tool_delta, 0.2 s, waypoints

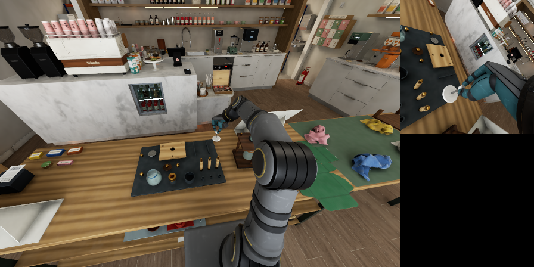R 86 451 538, 0 100 0, -64 0 77, 3, tips 14 28 104, 13 49 106, 5 38 52. Base. Head -9 41. Camera 1571, 0 66 75, 100 0 0

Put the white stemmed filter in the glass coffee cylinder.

R434471501500500512497t501508497i501491496m500500500 B500500500 E501500
